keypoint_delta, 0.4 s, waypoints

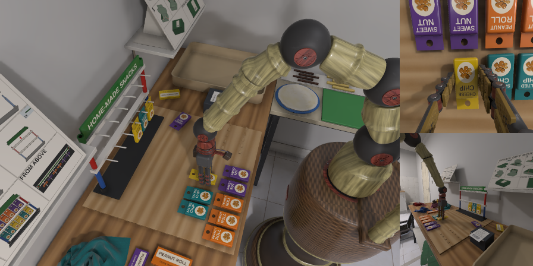R 53 996 626, 7 100 -2, -29 0 -96, 46. Base. Camera 1832, 2 76 65, 100 -2 0

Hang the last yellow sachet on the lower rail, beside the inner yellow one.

R486473508435495511436493520 B499500500
